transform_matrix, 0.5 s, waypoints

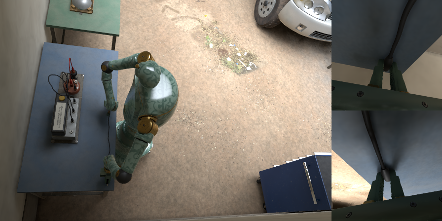R 234 -171 16, 2 -55 -83, 100 0 2, 14. L 234 476 15, 0 53 -85, -100 0 0, 14. Base. Camera 326 744 1924, -26 -40 -88, -96 5 26
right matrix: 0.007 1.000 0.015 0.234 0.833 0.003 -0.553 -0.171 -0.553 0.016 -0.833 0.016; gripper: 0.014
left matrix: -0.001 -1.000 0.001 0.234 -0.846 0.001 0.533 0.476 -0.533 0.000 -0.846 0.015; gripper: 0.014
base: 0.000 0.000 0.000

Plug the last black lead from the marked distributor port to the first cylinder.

right matrix: 0.079 0.996 0.036 0.251 0.890 -0.054 -0.452 -0.172 -0.449 0.068 -0.891 0.054; gripper: 0.000
left matrix: 0.081 -0.996 0.023 0.251 -0.898 -0.063 0.434 0.465 -0.431 -0.056 -0.900 0.052; gripper: 0.000
